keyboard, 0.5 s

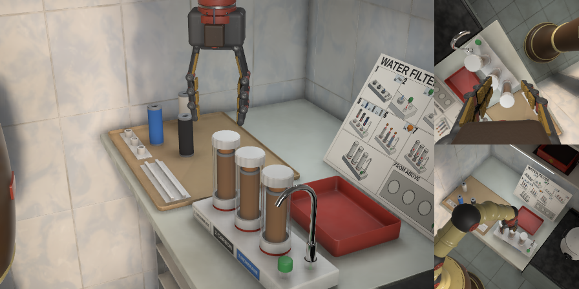R -3 384 966, 0 100 -1, -99 0 12, 68. Base. Camera 1471, -1 42 91, 100 1 0

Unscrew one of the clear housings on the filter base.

> d16 f35 w89 e32
